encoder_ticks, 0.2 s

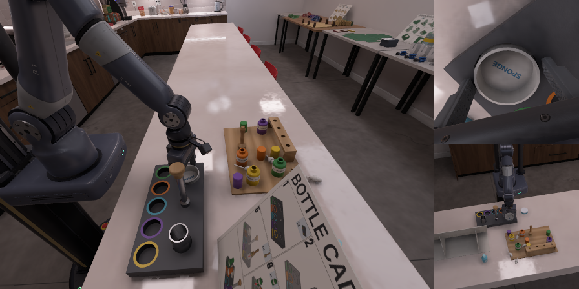R joints 9 37 105 0 39 9, 436 -58 45, 0 0 -100, -31 -95 0, 86. Torso joints 565. Base. Camera 527 -490 508, 2 77 -63, 100 -6 -4
2148,2466,3238,2049,2489,2152,86,565,0,0,2048

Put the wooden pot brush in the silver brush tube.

2148,2436,3230,2049,2528,2153,86,565,0,0,2048
